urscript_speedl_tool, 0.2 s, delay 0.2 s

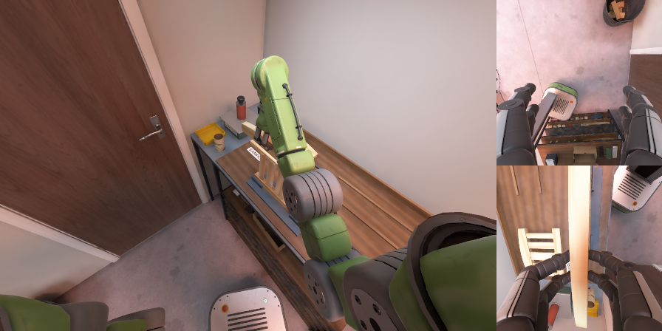R 83 467 486, 11 99 8, -77 14 -62, 17, tips 19 -15 145, 18 19 146, -18 18 146, -18 -15 145. L -635 591 -180, 0 100 0, -52 0 85, 126, tips 18 74 147, 18 -74 147, -18 -74 147, -18 74 147. Base. Camera 797, 0 78 63, 100 0 0

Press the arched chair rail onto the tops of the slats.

speedl(in_tool([0.001, -0.002, 0.001, 0.00, -0.01, 0.00]), a=5) # right
rq_move(249) # right
set_thumb([0.000, 0.000, 0.000]) # right
set_index([0.000, 0.000, 0.000]) # right
set_middle([0.000, 0.000, 0.000]) # right
set_ring([0.000, 0.000, 0.000]) # right
speedl(in_tool([-0.002, -0.001, -0.001, 0.00, 0.00, 0.00]), a=5) # left
rq_move(0) # left
set_thumb([0.000, 0.000, 0.000]) # left
set_index([0.000, 0.000, 0.000]) # left
set_middle([0.000, 0.000, 0.000]) # left
set_ring([0.000, 0.000, 0.000]) # left
set_base([-0.137, -0.072, 0.00])
